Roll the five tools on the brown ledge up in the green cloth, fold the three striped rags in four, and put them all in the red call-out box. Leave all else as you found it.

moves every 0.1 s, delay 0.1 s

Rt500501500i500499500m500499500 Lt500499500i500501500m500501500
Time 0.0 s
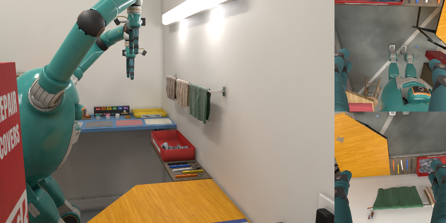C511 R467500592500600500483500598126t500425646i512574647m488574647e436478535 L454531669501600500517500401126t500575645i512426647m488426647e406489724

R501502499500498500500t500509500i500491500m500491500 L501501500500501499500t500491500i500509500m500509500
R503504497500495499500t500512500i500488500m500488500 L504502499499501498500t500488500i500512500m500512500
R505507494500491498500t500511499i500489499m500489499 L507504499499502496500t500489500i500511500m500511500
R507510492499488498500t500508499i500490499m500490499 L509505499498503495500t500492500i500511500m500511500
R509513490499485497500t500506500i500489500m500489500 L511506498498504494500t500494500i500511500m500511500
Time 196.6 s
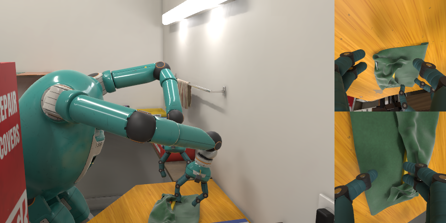C511 R519633522466594504406466506042t500470645i512529646m488529646e481555478 L509625567499593464596491473076t500546646i512453647m488454647e493524645

R503499491501484495500 L510502490504516497500t500497500i500512500m500512500
R503499491501483495500 L510503490504516498500t500494500i500511500m500510500
R502499491501483495500 L510503491504516498500t500492500i500505500m500505500
R502500492502484495500 L510504492504516497500t500489500i500504500m500504500
R502500492502484495500 L510504491503516497500t500497499i500504499m500504499
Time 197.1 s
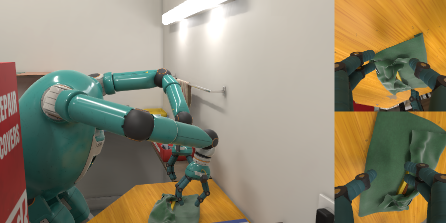C511 R520632517475597496406475476045t500469645i512530646m488530646e480553476 L515627563493596472583490445054t500539646i512467647m488468647e495533639

R502499491501483495500 L509504491503516497500t500498500i500502500m500501500
R502500492501483495500 L509504492504517497500t500497500i500502500m500502500
R501500492501484495500 L509504492504517498500t500490499i500506499m500506499
R501500492501484495500 L509504491504516497500t500498500i500501500m500501500
R501500491502484496500 L508503492504515496500t500500501i500498500m500498500
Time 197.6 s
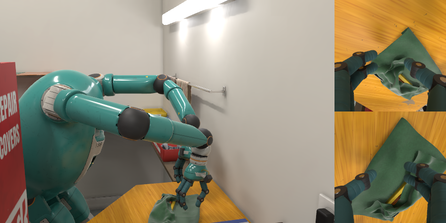C511 R522632512486599492417484447045t500469645i512530646m488530646e477551471 L520629558490598482562491422040t500530645i512472646m488473646e495539630

R500501492503483497500 L507504492503516495500t500502501
R501501492503484498500 L507504492503516494500
R501502492503484499500 L506505492503516494500
R501502492503484499500 L507505493503516494500
R500503492502483498500 L507505493503516494500
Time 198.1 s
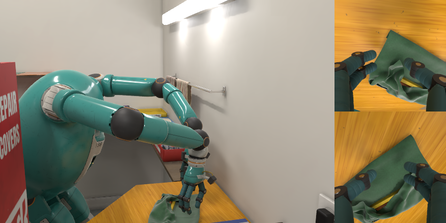C511 R522633508493600494437491423045t500469645i512530646m488530646e473550466 L524631554496599490534492406045t500532646i512470646m488470646e494542620

R500503492502483498500e494496493 L506504493503516494500
R499504492503484498500e494496493 L505505493503516495500
R500504493503484498500 L505505493503516495500
R499505492503484499500 L505506493503516494500
R499504493503485499500 L505505494503515494500
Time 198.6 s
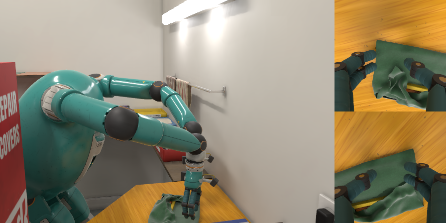C511 R522635504498600497464496407045t500469645i512530646m488530646e470549462 L527634551504600496504496400045t500532646i512469646m488470646e492545613

R500503495502487498500 L504504495503513496500
R500503496501490499500 L503503496502510497500
R499502497501492499500 L502503498501507497500
R500501498 L501502499500504498500
L500500499
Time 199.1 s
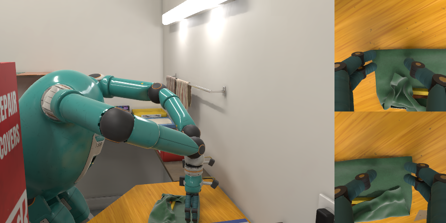C511 R522636501500600500483500401045t500469645i512530646m488530646e467550460 L529636549510599499484500401045t500532646i512469646m488470646e490547609

hold
hold
R500503502 L500503500500500501500
R500505503 L499505500501500503500
R500507503 L499507501501500503500
R500507503501500500500 L499506501500500503500
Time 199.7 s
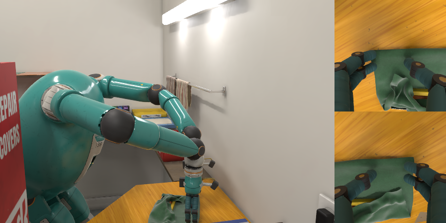C511 R522638502500600500483500401045t500469645i512530646m488530646e468550460 L529638548508600499483500401045t500532646i512469646m488470646e490549608

R500507503 L499507501500500503500
R501506503 L499506500500500503500
R500504502
hold
L500500500
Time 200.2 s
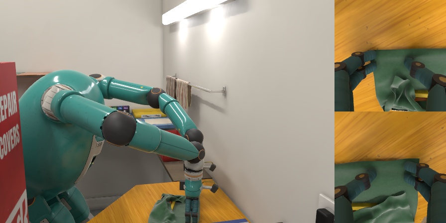C511 R522641503500600501483501401045t500469645i512530646m488530646e468552461 L528640549503600499483500401045t500532646i512469646m488470646e489552607

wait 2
R500501500 L500501500
R500502500 L500502500
R500503500 L500503500
R500503500 L500503500
R500504500 L500503500
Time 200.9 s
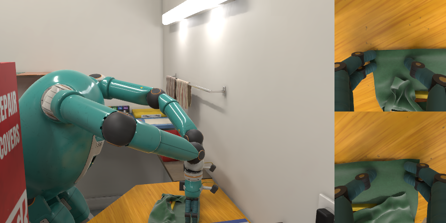C511 R522641503500600500483500401045t500469645i512530646m488530646e468553461 L528641549504600499483500401045t500532646i512469646m488470646e489553606

Lt500500499
Ri500500501
hold
Ri500501502 Li500500501m500499501
Rt500500501m500501501
Rt500503500i500497501m500497500 Lt500497501i500504501m500503501
R500503501t500512500i500489500m500488500 L500503499t500489500i500512500m500512500
R500503503t500512500i500488500m500488500 L500503498t500489500i500512500
R501503504t500512500i500488500m500488500 L499503496t500488500i500513500m500512500
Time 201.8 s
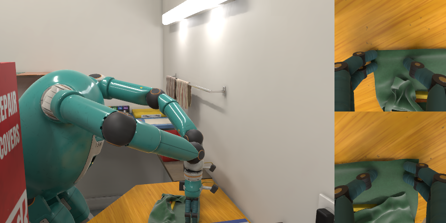C511 R522641503500600500483500401038t500472646i512528646m488527647e469553462 L528641549504600500483500401038t500528646i512473647m488473647e489553606

R500502502t500504499i500499500m500498500 L499502497t500495498i500503499m500502499
R500503501500500501500t500511497i500495499m500493498 L500503498t500488496i500507498m500507498
R500503501t500517494i500490497m500489496 L500503498t500482493i500511496m500511496
R500502502t500518493i500489497m500488496 L499501498t500483494m500511496
Rt500512495i500491497m500491497 L499501497i500508498m500508498
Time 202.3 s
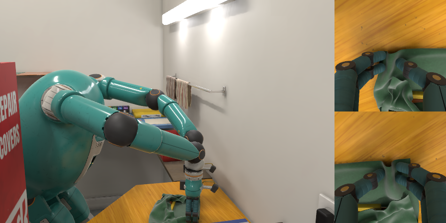C511 R523641505500600500483500401011t500486644i512515645m488513645e470553463 L528641547503600499483500401009t500513643i512487645m488487644e488554604

R500501503i500494499m500494499 L500501497t500494499i500505499m500505499
R500502503t500504500i500496500m500497500 L500502497t500496499m500503500
R501502503t500501500i500498500m500499500 L500502497t500497500i500504499m500502500
R501503503t500500501i500499501m500500501 L499502497t500500501i500502500m500500501
Rt500498501i500500501m500501501 L499503498t500502502i500500501m500499502
